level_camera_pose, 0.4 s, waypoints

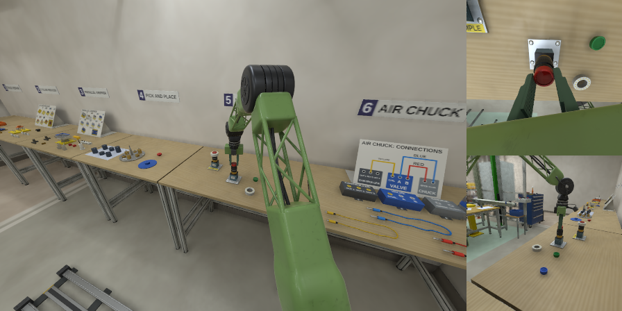R 5 520 863, 0 100 0, 100 0 -7, 33. Base. Camera 639, 0 46 89, 100 0 0
R501630466500600500600500493033 B500500500

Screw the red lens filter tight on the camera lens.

R501630466500600500584500446023
